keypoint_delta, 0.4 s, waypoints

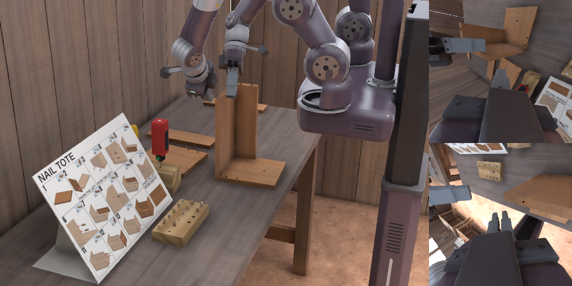R 50 603 1650, -10 79 -60, 9 61 79, 9. L -19 589 1583, 22 76 61, -29 65 -70, 0. Base. Camera 1663, 0 42 91, 100 0 0

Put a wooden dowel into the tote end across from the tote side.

R508566385462533555470524575 L500500499 B500500500
